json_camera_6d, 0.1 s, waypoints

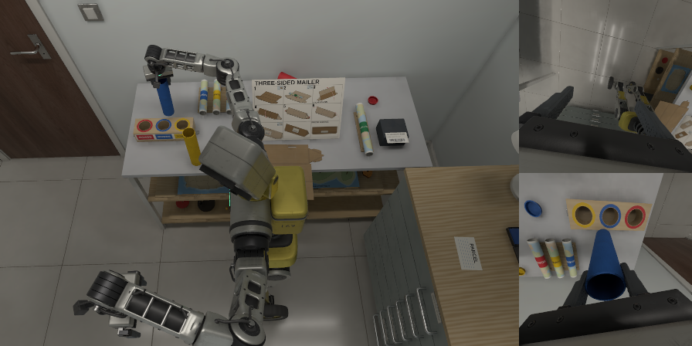R -425 -389 1613, -12 29 95, -95 24 -19, 53. L -297 331 911, 0 49 87, -3 -87 49, 110. Base. Camera 1508, 0 -49 -87
{"right": {"position": [-0.425, -0.389, 1.613], "rotation": [0.280, 0.928, -0.245, -0.953, 0.238, -0.187], "gripper": 0.053}, "left": {"position": [-0.297, 0.331, 0.911], "rotation": [-1.000, 0.028, -0.012, -0.030, -0.870, 0.492], "gripper": 0.110}, "base": [0.000, 0.000, 0.000]}

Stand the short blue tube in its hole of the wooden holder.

{"right": {"position": [-0.438, -0.341, 1.580], "rotation": [0.261, 0.938, -0.230, -0.956, 0.218, -0.196], "gripper": 0.050}, "left": {"position": [-0.296, 0.332, 0.911], "rotation": [-1.000, 0.027, -0.012, -0.030, -0.870, 0.492], "gripper": 0.110}, "base": [0.000, 0.000, 0.000]}
